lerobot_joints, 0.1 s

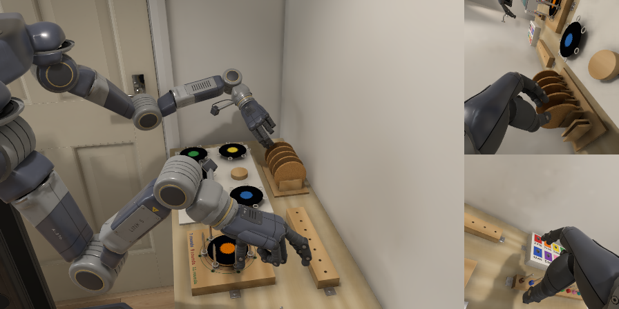R joints 12 29 8 107 2 -87 -7, 539 -335 179, 20 -6 -98, 95 -22 21, 96, tips 15 -12 123, 23 106 124, 6 107 125, -10 40 66, -21 39 59. L joints 27 55 -21 46 71 -81 -118, 669 232 111, 56 -17 -81, 10 98 -14, 15, tips 15 -32 125, 24 -62 125, 6 -62 125, -10 -40 66, -21 -39 60. Torso joints 581. Base. Camera 402 -830 704, 12 86 -50, 99 -15 -3
{"right_j1.pos": 12.3, "right_j2.pos": 28.9, "right_j3.pos": 8.0, "right_j4.pos": 107.4, "right_j5.pos": 1.8, "right_j6.pos": -87.1, "right_j7.pos": -7.3, "right_grip.pos": 100, "right_thumb_x.pos": 14.6, "right_thumb_y.pos": -11.9, "right_thumb_z.pos": 122.7, "right_index_x.pos": 23.4, "right_index_y.pos": 105.5, "right_index_z.pos": 124.3, "right_middle_x.pos": 6.3, "right_middle_y.pos": 106.7, "right_middle_z.pos": 125.2, "right_ring_x.pos": -9.9, "right_ring_y.pos": 40.1, "right_ring_z.pos": 66.1, "right_little_x.pos": -21.2, "right_little_y.pos": 39.3, "right_little_z.pos": 59.3, "left_j1.pos": 27.4, "left_j2.pos": 54.5, "left_j3.pos": -21.4, "left_j4.pos": 45.7, "left_j5.pos": 71.1, "left_j6.pos": -81.4, "left_j7.pos": -118.2, "left_grip.pos": 16, "left_thumb_x.pos": 14.9, "left_thumb_y.pos": -31.5, "left_thumb_z.pos": 124.6, "left_index_x.pos": 23.6, "left_index_y.pos": -62.0, "left_index_z.pos": 125.4, "left_middle_x.pos": 6.1, "left_middle_y.pos": -61.6, "left_middle_z.pos": 125.4, "left_ring_x.pos": -9.6, "left_ring_y.pos": -40.1, "left_ring_z.pos": 65.8, "left_little_x.pos": -21.2, "left_little_y.pos": -38.9, "left_little_z.pos": 59.9, "t1.pos": 581.4, "forward.pos": 0.0, "left.pos": 0.0, "turn_left.pos": 0.0}

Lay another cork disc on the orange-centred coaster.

{"right_j1.pos": 12.3, "right_j2.pos": 28.9, "right_j3.pos": 8.0, "right_j4.pos": 107.4, "right_j5.pos": 1.8, "right_j6.pos": -87.2, "right_j7.pos": -7.3, "right_grip.pos": 100, "right_thumb_x.pos": 14.8, "right_thumb_y.pos": -12.6, "right_thumb_z.pos": 122.7, "right_index_x.pos": 23.4, "right_index_y.pos": 105.7, "right_index_z.pos": 124.7, "right_middle_x.pos": 6.2, "right_middle_y.pos": 106.1, "right_middle_z.pos": 125.1, "right_ring_x.pos": -9.9, "right_ring_y.pos": 40.2, "right_ring_z.pos": 65.4, "right_little_x.pos": -21.0, "right_little_y.pos": 39.2, "right_little_z.pos": 59.3, "left_j1.pos": 26.1, "left_j2.pos": 55.7, "left_j3.pos": -20.9, "left_j4.pos": 40.8, "left_j5.pos": 71.8, "left_j6.pos": -79.7, "left_j7.pos": -121.4, "left_grip.pos": 14, "left_thumb_x.pos": 14.9, "left_thumb_y.pos": -34.0, "left_thumb_z.pos": 124.6, "left_index_x.pos": 23.6, "left_index_y.pos": -60.0, "left_index_z.pos": 125.4, "left_middle_x.pos": 6.1, "left_middle_y.pos": -59.5, "left_middle_z.pos": 125.3, "left_ring_x.pos": -9.7, "left_ring_y.pos": -40.2, "left_ring_z.pos": 66.4, "left_little_x.pos": -21.0, "left_little_y.pos": -39.0, "left_little_z.pos": 60.0, "t1.pos": 581.4, "forward.pos": 0.0, "left.pos": 0.0, "turn_left.pos": 0.0}
